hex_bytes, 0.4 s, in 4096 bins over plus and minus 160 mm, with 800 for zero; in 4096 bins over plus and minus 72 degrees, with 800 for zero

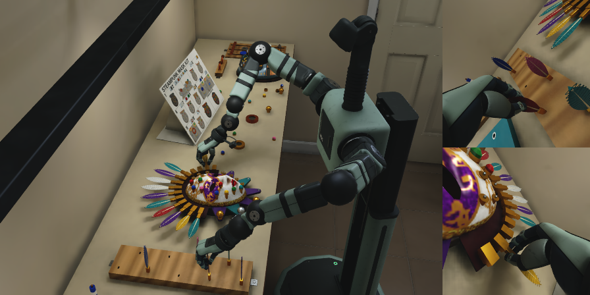R -78 1187 1516, -2 100 -5, -99 -3 -16, 5, tips 12 31 104, 19 48 105, 5 48 105, -8 36 46. L -54 1132 965, -1 100 0, 98 1 -18, 0, tips 13 -36 104, 18 -47 105, 3 -45 105, -11 -41 103. Base. Camera 1249, -1 59 81, 100 1 0

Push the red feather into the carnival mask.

80880977D800800800E867FC78981280184180E80084081A8008008009238044E2800800800FFF800800800800800800800800800800800800800800800
